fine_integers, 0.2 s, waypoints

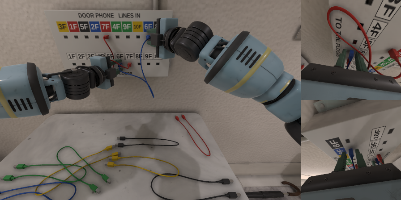R 764 21 1166, 84 54 0, 0 0 -100, 28. L 763 155 1059, 94 -35 0, 0 0 100, 28. Base. Head 2 31. Camera 242 3 1205, 86 3 -51, 3 -100 0
76401,2112,116627,-14297,7764,-7781,2798,76337,15455,105856,13594,9371,9397,2790,0,0,0,349,5401

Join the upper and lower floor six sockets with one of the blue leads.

75526,1381,116627,-14298,7770,-7781,2798,75427,15723,105956,13593,9368,9395,2796,-1,5,0,349,5400
